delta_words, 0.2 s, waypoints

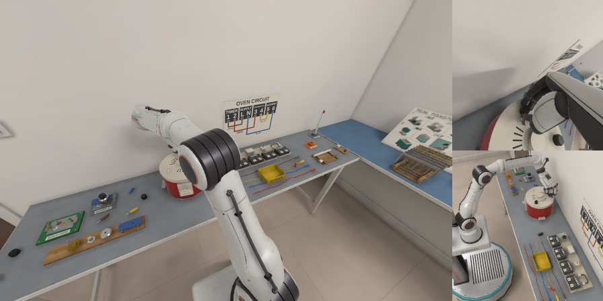R -244 508 650, 0 100 0, 60 0 80, 16, tips 17 48 175, 34 85 177, 8 84 177, -14 61 79, -31 59 72. Camera 682, 0 61 79, 100 0 0

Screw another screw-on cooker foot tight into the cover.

R left 1 down 2 cw 5 close 15t510525491i498491497m500489495r500500500l501499501
